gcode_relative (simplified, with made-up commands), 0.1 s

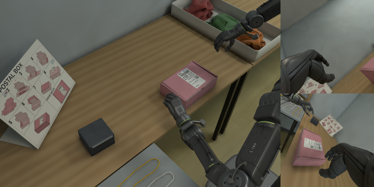R 491 -101 187, 9 15 -98, 53 83 18, 35, tips 13 16 104, 18 63 105, 4 63 105, -10 64 102, -23 65 92. L 438 328 168, 85 -19 -50, -48 11 -87, 16, tips 13 -20 105, 13 -59 105, 5 -37 62, -8 -34 55, -18 -33 50. Base. Camera -66 941 1076, 50 -45 -74, -66 -75 1

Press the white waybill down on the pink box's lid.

T1 G91 G1 X0.2 Y0.4 Z-0.1 A0.0 B0.0 C0.0 S35.2
T2 G91 G1 X0.3 Y0.4 Z-0.3 A0.0 B0.0 C0.0 S15.6
